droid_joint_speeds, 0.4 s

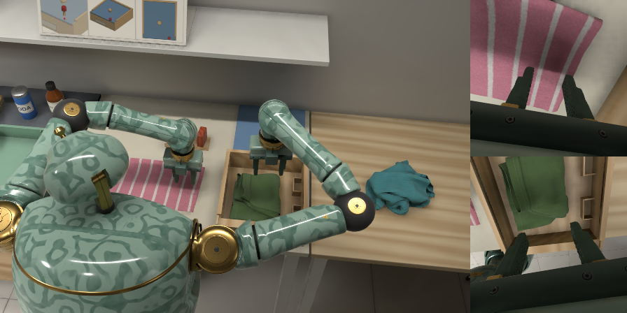R joints 135 74 -100 122 152 -127 88, 418 -339 192, 0 0 -100, 10 -99 0, 59. L joints 119 -6 -111 83 131 -84 109, 468 -87 46, 0 2 -100, 0 -100 -2, 41. Torso joints 203. Base. Camera -398 -320 1213, 64 6 -77, 11 -99 2

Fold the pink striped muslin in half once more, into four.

[-0.01, 0.02, 0.00, -0.03, -0.01, -0.02, -0.03, 0.46, -0.08, -0.06, -0.03, -0.08, -0.06, 0.04, -0.01, 0.63, 0.000, 0.000, 0.000, 0.000]
